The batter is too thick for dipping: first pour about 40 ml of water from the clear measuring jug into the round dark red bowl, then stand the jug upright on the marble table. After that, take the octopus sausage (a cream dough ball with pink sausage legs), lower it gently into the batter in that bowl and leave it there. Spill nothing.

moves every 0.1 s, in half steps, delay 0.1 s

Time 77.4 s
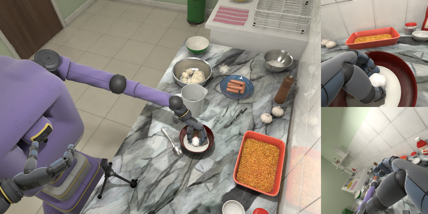C551 R418628328513507599598513486083t517489604i526592607m507592607e350686268 L525735390495586450401501511031t517485606i526438607m507438607e435690445

hold
L496498502
hold
hold
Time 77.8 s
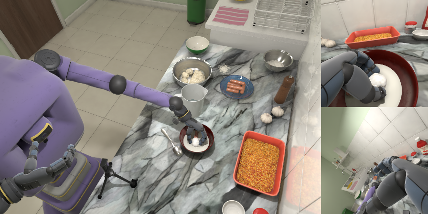C551 R418628328513507599598513486083t517489604i526592607m507592607e350686268 L525735390495586449401501511031t517485606i526438607m507438607e435690445

hold
Lt500498500i500501500m500500499
Lt500502500i500496500m500496500
Lt500506500i500491500m500491500
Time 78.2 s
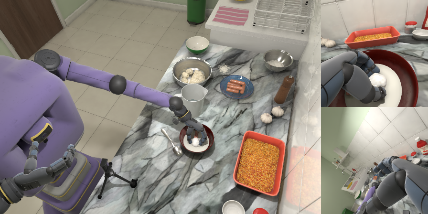C551 R418628328513507599598513486083t517489604i526592607m507592607e350686268 L525736390495586449401501511034t517485606i526436607m507436607e435690445

Lt500507500i500491500m500491500
Lt500506500m500493500
hold
hold
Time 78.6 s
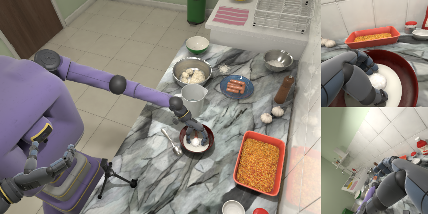C551 R418628328513507599598513486083t517489604i526592607m507592607e350686268 L525735390495586449401501511049t517492606i526427607m507427607e435690445

hold
L496494500
L496488500
L496480502
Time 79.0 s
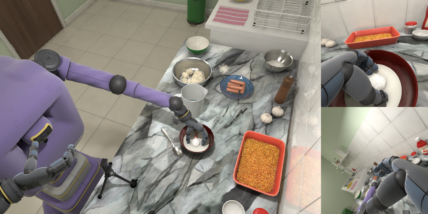C551 R418628328513507599598513486083t517489604i526592607m507592607e350686268 L525735390495586449401501511050t517493606i526427607m507427607e435690445

L496470502
L496460502
L496450502
L494444507498500501500
